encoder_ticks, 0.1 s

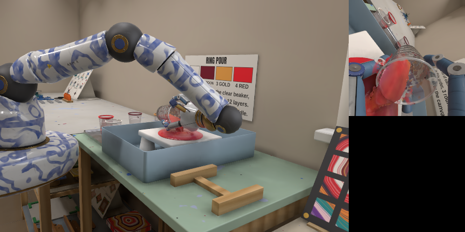R joints 45 64 10 68 50 109 -78, 508 -124 128, 0 99 -12, 86 6 50, 60, tips 0 -40 147, 35 20 146, -29 17 146. Torso joints 467. Base. Camera 5 -863 290, 56 81 -18, 83 -56 4
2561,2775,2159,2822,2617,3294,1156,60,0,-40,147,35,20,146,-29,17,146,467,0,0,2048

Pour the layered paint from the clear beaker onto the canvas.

2582,2799,2194,2806,2614,3307,1172,46,0,-26,143,18,10,141,-13,8,141,467,0,0,2048
